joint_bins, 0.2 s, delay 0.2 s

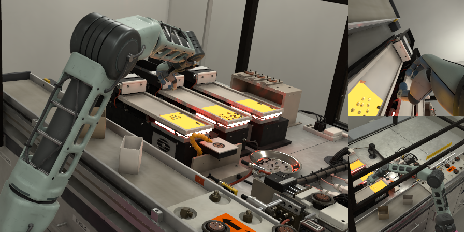R joints 10 21 33 87 37 45 -98, 903 212 222, 39 15 -91, 0 99 16, 10, tips 14 24 90, 14 56 91, 5 36 62, -9 34 56, -18 33 50. Camera -58 -862 644, 64 69 -34, 75 -65 11

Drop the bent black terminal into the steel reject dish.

127 134 125 123 123 134 131 31 128 128 128 128 128 128 128 128 128 128 128 128 128 128 128
